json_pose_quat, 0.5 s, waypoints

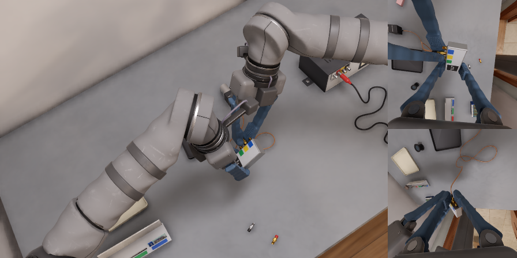R 530 -16 176, -21 36 -91, 0 -93 -37, 7. L 490 22 155, 0 -27 -96, -100 0 -1, 37. Camera 113 148 967, 52 -8 -85, -37 -92 -14
{"right": {"position": [0.530, -0.016, 0.176], "rotation": [0.186, -0.977, -0.018, 0.105], "gripper": 0.007}, "left": {"position": [0.490, 0.022, 0.155], "rotation": [0.095, 0.699, -0.702, 0.099], "gripper": 0.037}}

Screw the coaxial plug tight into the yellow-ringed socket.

{"right": {"position": [0.530, -0.017, 0.175], "rotation": [0.184, -0.977, -0.014, 0.103], "gripper": 0.018}, "left": {"rotation": [0.094, 0.698, -0.703, 0.099], "gripper": 0.020}}
